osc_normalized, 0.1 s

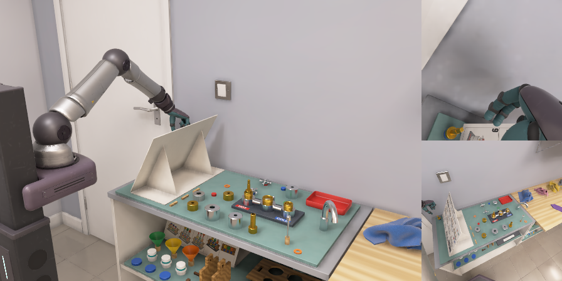R 761 65 169, -4 -12 -99, 97 -26 -1, 38, tips 15 21 125, 24 73 125, 6 73 125, -10 40 66, -21 39 59. Base. Camera -609 -1087 724, 77 55 -32, 58 -82 -1

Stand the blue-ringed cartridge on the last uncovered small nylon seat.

[0.024, -0.004, -0.114, 0.000, 0.000, 0.000, 0.22, 0.000, 0.000, 0.000, 0.000, 0.000, 0.000, 0.000, 0.000, 0.000, 0.000, 0.000, 0.000, 0.000, 0.000, 0.000, 0.000, 0.000, 0.000]
